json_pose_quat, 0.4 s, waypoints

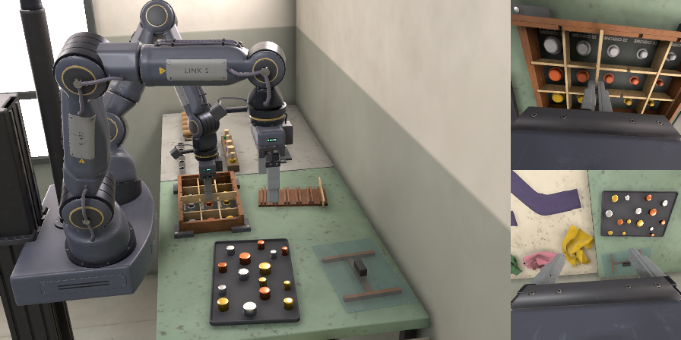R 427 -369 364, 0 0 -100, 0 100 0, 110. L 328 180 61, 0 0 -100, 0 100 0, 3. Base. Camera 291 -1314 840, 11 90 -43, 99 -13 -3
{"right": {"position": [0.427, -0.369, 0.364], "rotation": [0.001, 0.000, -1.000, 0.000], "gripper": 0.110}, "left": {"position": [0.328, 0.180, 0.061], "rotation": [0.000, 0.002, -1.000, -0.002], "gripper": 0.003}, "base": [0.000, 0.000, 0.000]}

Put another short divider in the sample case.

{"left": {"position": [0.328, 0.180, 0.058], "rotation": [0.001, -0.010, -1.000, -0.001], "gripper": 0.000}}
